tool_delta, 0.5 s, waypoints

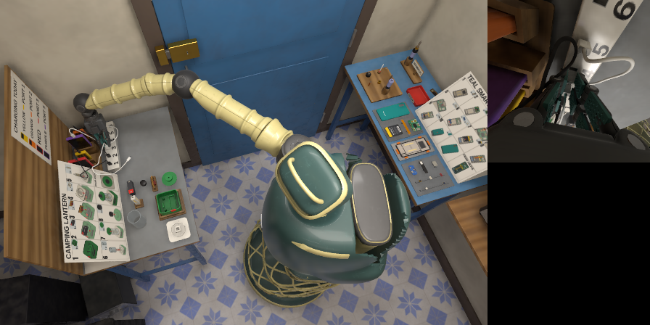R -689 1439 762, 10 94 -33, 96 0 28, 15. Base. Camera 2322, -1 91 41, 100 1 0

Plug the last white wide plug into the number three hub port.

R501500504499501500485 B500500500
